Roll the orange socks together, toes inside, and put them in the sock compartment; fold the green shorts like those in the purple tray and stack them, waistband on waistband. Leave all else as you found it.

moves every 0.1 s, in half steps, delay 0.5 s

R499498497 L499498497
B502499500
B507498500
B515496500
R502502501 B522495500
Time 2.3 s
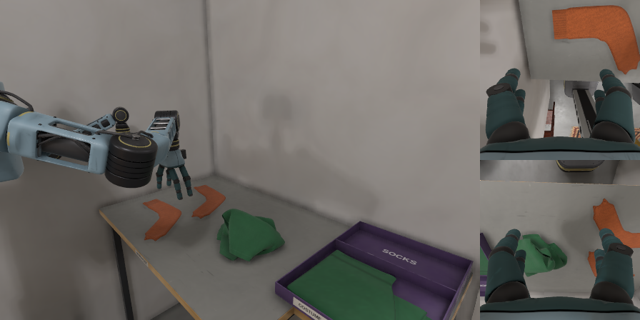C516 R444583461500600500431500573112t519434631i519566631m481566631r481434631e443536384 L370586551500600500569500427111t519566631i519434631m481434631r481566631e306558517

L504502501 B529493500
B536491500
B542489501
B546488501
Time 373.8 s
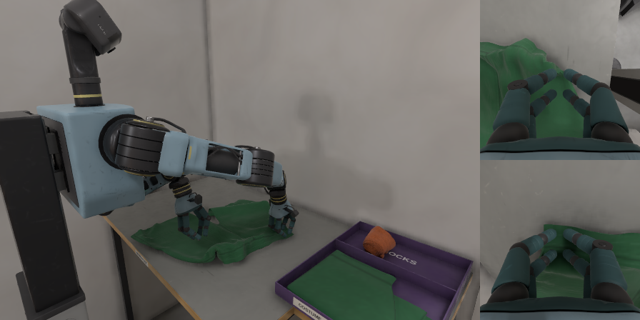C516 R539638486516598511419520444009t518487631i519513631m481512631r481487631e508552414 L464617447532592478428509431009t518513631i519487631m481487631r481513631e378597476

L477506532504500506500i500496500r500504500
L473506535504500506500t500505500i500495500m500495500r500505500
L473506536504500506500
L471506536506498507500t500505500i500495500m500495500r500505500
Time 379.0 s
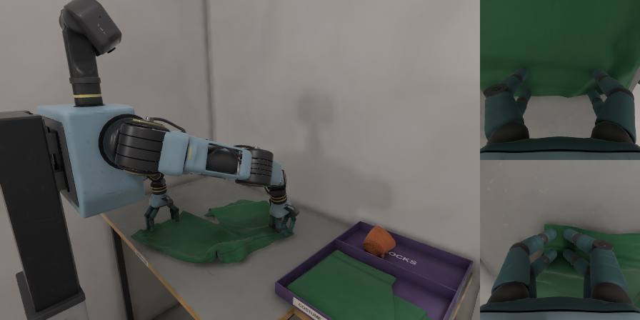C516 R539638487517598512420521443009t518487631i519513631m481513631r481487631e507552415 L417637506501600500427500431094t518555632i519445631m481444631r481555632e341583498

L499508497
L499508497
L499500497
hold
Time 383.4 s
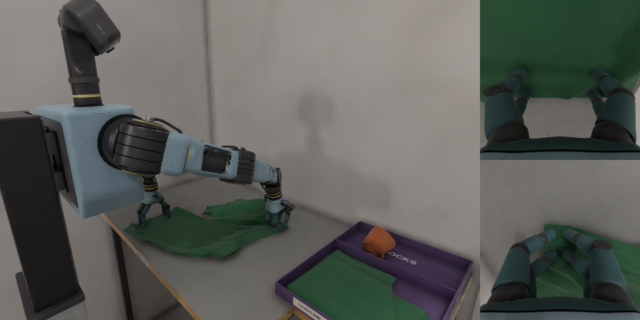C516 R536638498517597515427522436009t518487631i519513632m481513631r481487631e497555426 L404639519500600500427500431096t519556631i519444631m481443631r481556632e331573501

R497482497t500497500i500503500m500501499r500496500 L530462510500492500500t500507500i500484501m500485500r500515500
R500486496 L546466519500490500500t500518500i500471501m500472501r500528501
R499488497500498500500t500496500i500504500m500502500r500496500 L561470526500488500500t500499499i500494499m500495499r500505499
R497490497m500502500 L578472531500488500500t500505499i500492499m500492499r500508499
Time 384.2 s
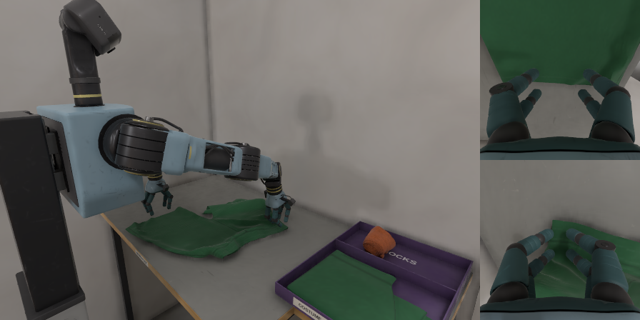C516 R536633498516598514427521435018t518483631i519517631m481518631r481483631e500552424 L410627522500600500431500428068t519544632i519459632m481459632r481541632e334573505

R495492496t500495500i500505500m500505500r500495500 L596492534501486498500t500496500i500504500m500504500r500496500
R495492496 L591496530501486498500t500493499i500511499m500511499r500489499
R495490496500498500500t500496500i500505500m500504500r500496500 L588498527503486499500t500491499i500513498m500513498r500487498
Rm500503500 L584502523503486499500t500499500i500499500m500499500r500501500
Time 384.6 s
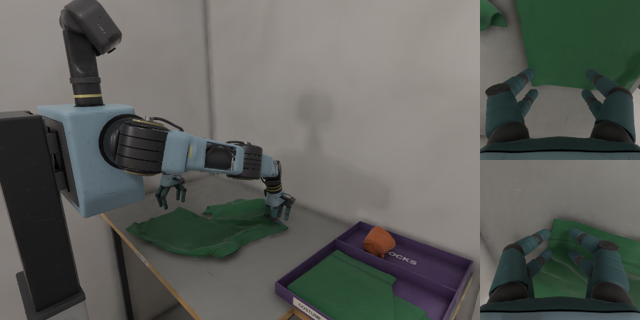C516 R536632498516598514428521434026t518479631i519521632m481521631r481479631e501551424 L425624529499600500436499423073t519545631i519456631m481456631r481544631e350579509

R497492497t500496500i500504500m500504500r500496500 L580504521503488499500t500501500i500496500m500496500r500504500
R497494497499498502500 L576506520501488498500t500503501
R495494496t500496500i500504500m500504500r500496500 L572508518501490498500t500499500i500499500m500499500r500501500
R495494496 L567510516501490498500
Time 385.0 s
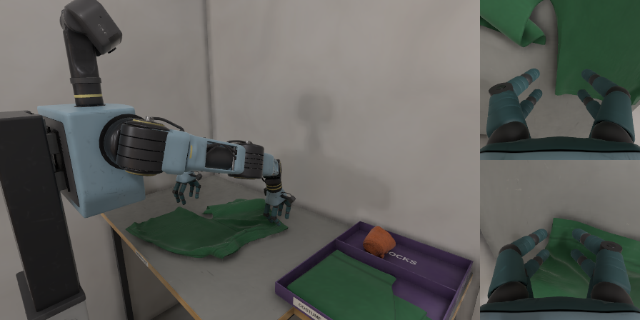C516 R536631498515598514428520433036t518474631i519526632m481526631r481474631e502550423 L440623535499600499443499418056t519537631i519465631m481465631r481535631e367581511

Rt500497500i500504500m500504500r500496500 L563512514503490499500t500499500i500501500m500501500r500499500
R497494497 L560512511503490499500t500495499i500509499m500509499r500491499
L554512511503490499500t500499500i500502500m500502500r500498500
L536510506t500493499i500509499m500509499r500491499
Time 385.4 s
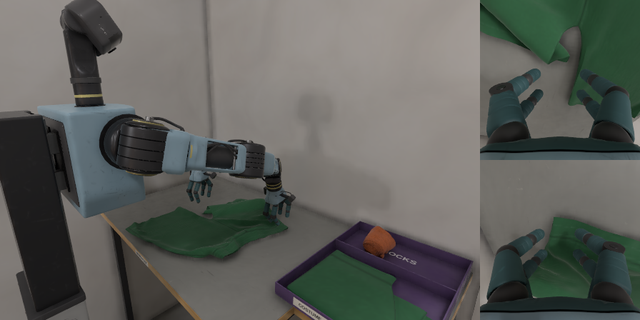C516 R535630498515598514429520433044t518470631i519530632m481530631r481470631e503549422 L454623539499600499449499414056t519537631i519464631m481464631r481536631e382579512

L518506503t500501501i500497501m500497501r500503501
hold
hold
L499498497501500498500i500498500m500498500
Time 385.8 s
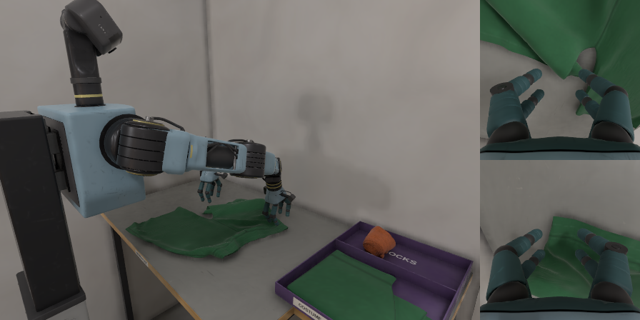C516 R535629498514598513429520432050t518467631i519533632m481533631r481467631e503549422 L465625542499600500454499411049t519533630i519468630m481468631r481532631e394576511

R497498497
hold
hold
R495498496
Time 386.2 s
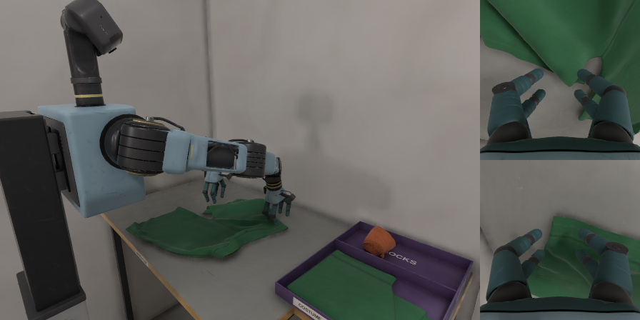C516 R535629498514598513429520432051t518466631i519534632m481534631r481466631e503549422 L468626543499600500456500410049t519533631i519467631m481467631r481533631e399573511

R494498493 B502500500
R493498491 B504500500
R489498489 L498500499 B506500500
R488500487 B507500500
R483498483 B509500500
R480498481 B511500500
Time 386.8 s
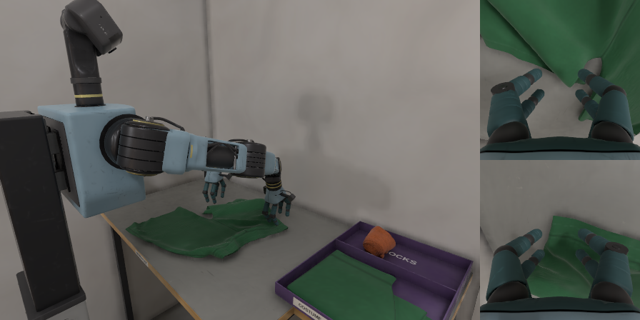C516 R535629498514598513429520432051t518466631i519534632m481534631r481466631e503549422 L468626542500600500456500410051t519534631i519466631m481466631r481534631e398574511

R477498478 B512500500
R475500477 B513500500
R472500472 B514500500
R471498471 B516500500
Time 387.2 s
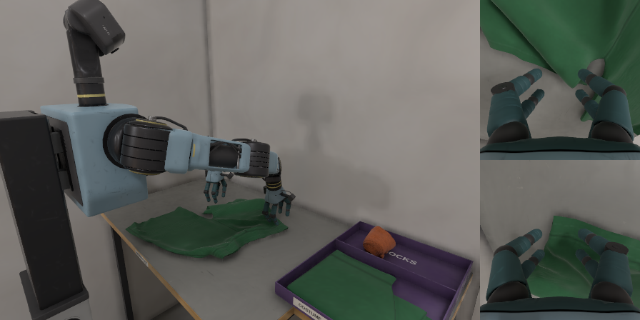C516 R535629498515598513429520432051t518466631i519534632m481534631r481466631e507549421 L470626544500600500456500410051t519534631i519466631m481466631r481534631e400574512

R469498470 B516500500
R469498470 B517500500
R470500468 B517500500
R467498470 B517500500
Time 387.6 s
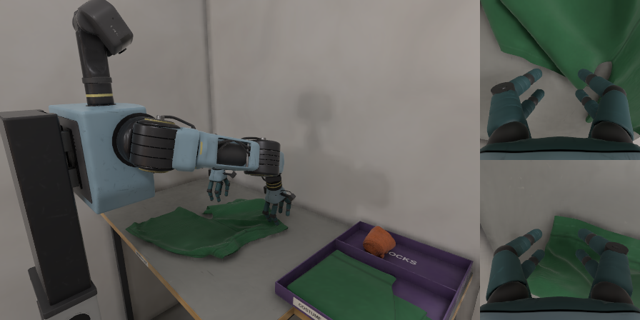C516 R535629499515598514429520432051t518466631i519534632m481534631r481466631e513548421 L473626547500600500456500410051t519534631i519466631m481466631r481534631e403574515

R467498470 B516500501
R467498470 B516500501
R469498470 B516500500
R471500471 B516500500
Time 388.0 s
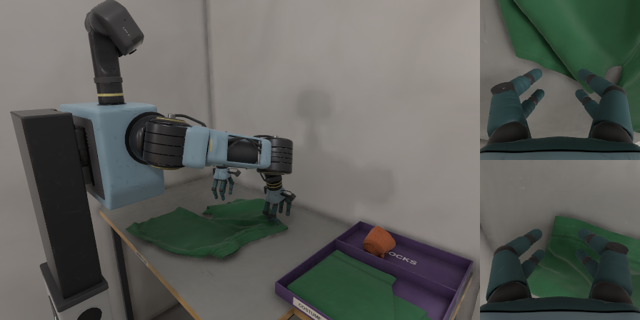C516 R536629499515598514429520432051t518466631i519534632m481534631r481466631e521546420 L478626552499600500456500410051t519534631i519466631m481466631r481534631e408574520

R472500474 B515500500
R473500476 B513500500
R475498477 B512500500
R478498478 B510500500
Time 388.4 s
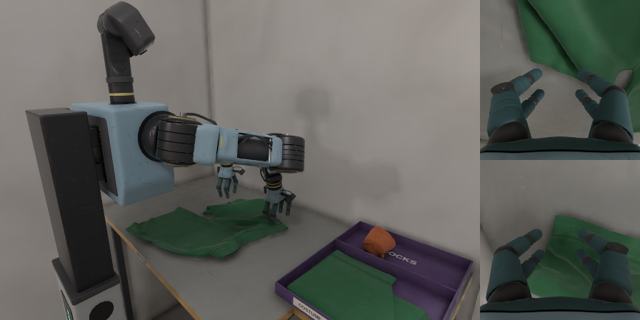C516 R536629499515598514429520432051t518466631i519534632m481534631r481466631e529545420 L483626557499600500456500410051t519534631i519466631m481466631r481534631e413574525

R480498481 B509500500
R484500485 B507500500
R487498488 B506500500
R490500492 B504500500
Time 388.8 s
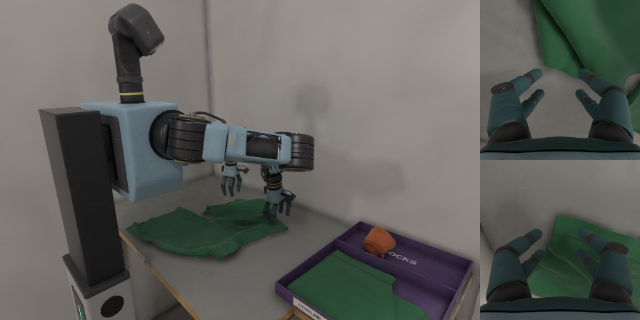C516 R536629499515598514429520432051t518466631i519534632m481534631r481466631e535545421 L488627561499600500456500410051t519534631i519466631m481466631r481534631e418574529

hold
R495498496
R497498497
hold
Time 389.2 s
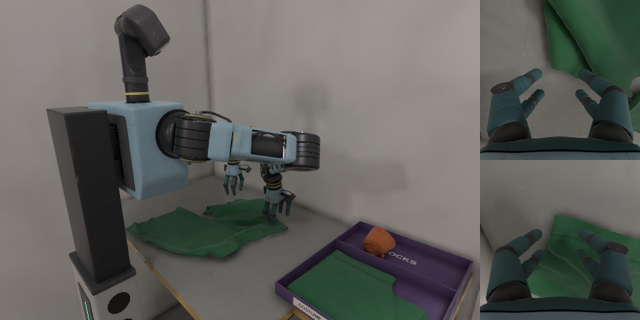C516 R535629499515598514429520432051t518466631i519534632m481534631r481466631e538545421 L490626564499600500456500410051t519534631i519466631m481466631r481534631e420574532

hold
hold
L496496479499502497500t500499500i500501500m500501500r500499500
R498500499499502502500 L495492459497504497500
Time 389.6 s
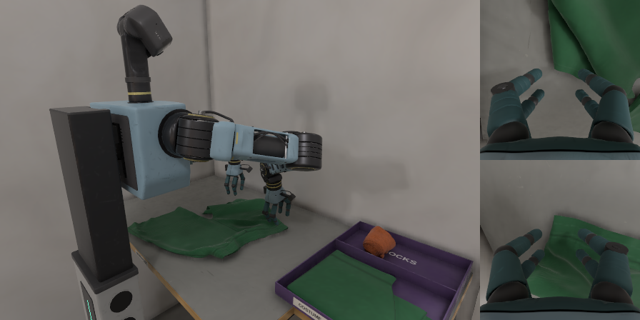C516 R535629498514598513429520432051t518466631i519534632m481534631r481466631e539545422 L491626565499600500456500410051t519534631i519466631m481466631r481534631e421574532

L491490442495506496500t500495499i500507499m500507499r500492499
R496500499499504502500 L493488437495506496500t500497500i500503500m500503500r500497500
R498500499497504501500 L492490434495506496500t500493499i500509499m500510499r500490499
R498502499497504501500 L493490432495506496500t500499500i500501500m500501500r500499500
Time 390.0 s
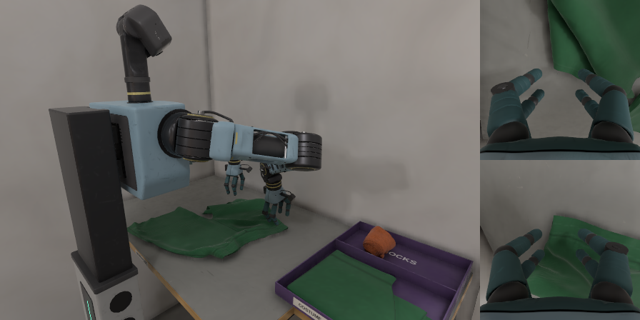C516 R535629498514598513429520432051t518466631i519534632m481534631r481466631e539545422 L491626565499600500456500410051t519534631i519466631m481466631r481534631e421574532

R498502499497504501500 L491490430495508496500r500501500
R498502499499504502500 L492490428493508495500t500500501i500499500m500499500r500501500
R499500497499504504500 L492492423493508495500t500499500
R499500497499504504500 L493492422494508493500t500499500
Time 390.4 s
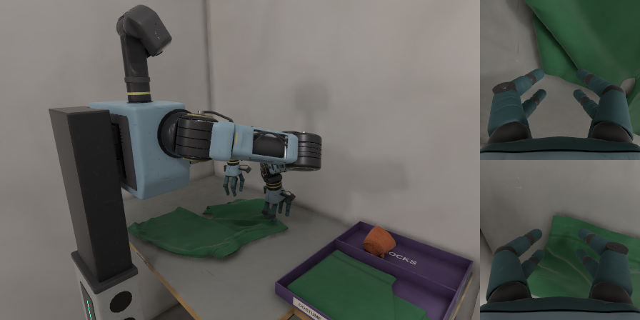C516 R535629498514598513428519433051t518466631i519534632m481534631r481466631e539545422 L490625557502600499453500412044t519530631i519470631m481470631r481530631e418577531

R498502499499504504500 L494492418494508493500t500495499i500508499m500508499r500492499
R498502499499504502500 L493494415492508493500t500497500i500504500m500503500r500497500
R498502499497504501500 L494494412491508494500t500492498i500511498m500511498r500488497
R498502499497504503500t500501500i500499500m500499500r500501500 L493496409491508494500t500498501i500501501m500501501r500499501
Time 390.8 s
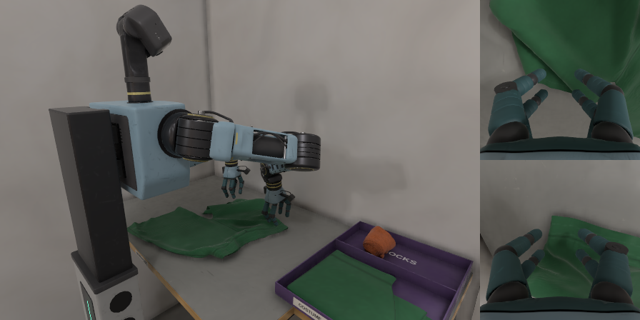C516 R535630498513599511427517434051t518466631i519534632m481534631r481466631e539545423 L490624546504600496450499414040t519529631i519472631m481472631r481528631e414581528

R498502499497506503500 L495496405492510493500t500495499i500508498m500508498r500491498
R498502499499506504500 L495498403492510493500t500500501i500499501m500499501r500502501
R498502499499506504500 L496498402491510494500t500497499i500505499m500505499r500495499
R498504499499506504500 L498498398491508494500t500501500i500498501m500498501r500502501
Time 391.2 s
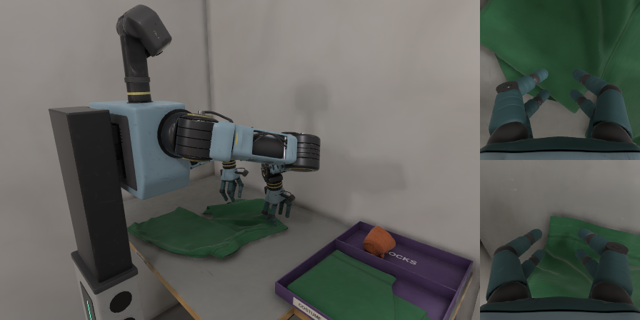C516 R535630498511599510425515436051t518466631i519534632m481534631r481466631e539546423 L489622533508599493446498416032t519525631i519476630m481476630r481524631e411585524

R498504499497506503500 L499500394491508494500t500497499i500504499m500504499r500496499
R498504499497506503500 L499502390491508496500t500499501i500499501m500499501r500501501
L501502390491508496500t500496499i500507498m500507498r500493498
R498502499499506504500 L501504390493508497500t500499501i500500501m500500501r500500501
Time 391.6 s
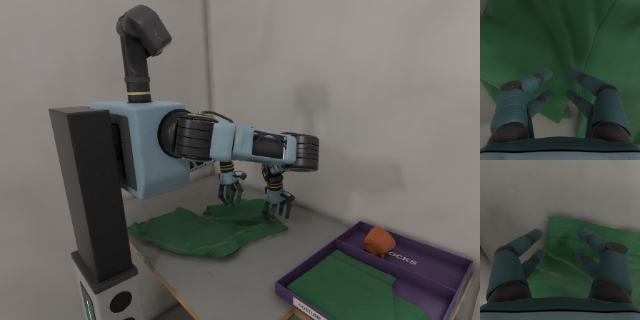C516 R535631498510599508423513438050t518467631i519533632m481533631r481467631e538546424 L489622517511599488442497419022t519520630i519482630m481482630r481518630e409589519

R497502501499506504500 L503504391493508495500t500495499i500507498m500507498r500492498
R497502501499506504500 L501506395493508495500t500499501i500499502m500499502r500502502
R497502501497504503500 L501506399491508494500t500496499i500507498m500507498r500493498
R498502499497504501500 L501508406491508494500t500502500i500497501m500497501r500503501
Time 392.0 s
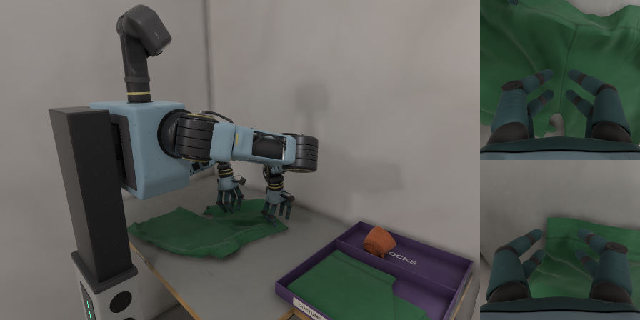C516 R535632498508599506420510440050t518467631i519533632m481533631r481467631e538547425 L489622500514598484438495422019t519519630i519483630m481483630r481517630e409592512

R498504499497506501500 L500508414491506494500t500497499i500504499m500504499r500495499
R498504499499506502500 L498510419493506497500t500500501i500498502m500498502r500502502
R498504499499506504500 L497510428493506497500t500496499i500506498m500506498r500494498
R498504499 L494510433493506497500t500499501i500499501m500499501r500502501
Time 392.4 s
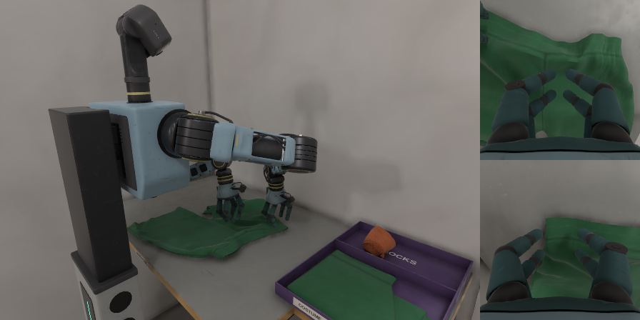C516 R535632498506600505418508443050t518467631i519533632m481533631r481467631e537547426 L490623482515597479434494425012t519515630i519487629m481487630r481513630e410594505

R498504499499504504500 L493510441493506495500t500496499i500506498m500506498r500493498
R497506501 L492510449495506496500t500502501i500497501m500497501r500503501e496502488
R497508501497504503500 L492518456t500501501i500497501m500497501r500503501e495502491
R498510499497506503500 L490528461
